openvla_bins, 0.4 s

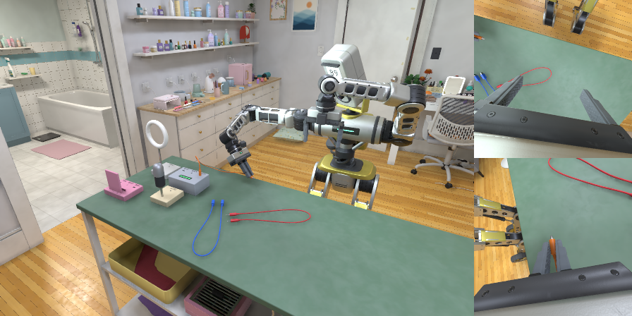R 59 77 1325, 51 86 -7, -64 32 -70, 11. L 315 -63 1049, 2 91 42, 86 20 -47, 110. Base. Camera 1485, -2 -91 -42

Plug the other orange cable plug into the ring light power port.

77 78 110 146 100 166 0 128 128 128 128 128 128 255 128 128 128
